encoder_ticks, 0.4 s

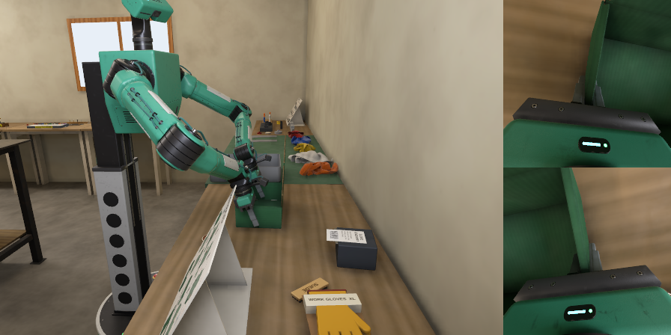R joints 57 45 -103 109 31 -63 88, 486 -205 23, 34 -2 -94, -5 -100 0, 9. L joints 58 28 -103 103 31 -70 90, 500 70 31, 38 -2 -92, -5 -100 0, 8. Torso joints 764. Base. Camera 557 -1353 569, -7 96 -28, 100 7 -2
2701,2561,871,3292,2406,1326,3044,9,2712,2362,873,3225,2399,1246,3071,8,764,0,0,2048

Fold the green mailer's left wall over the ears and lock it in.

2686,2559,868,3288,2359,1329,3069,0,2702,2353,868,3195,2397,1265,3066,9,761,0,0,2048
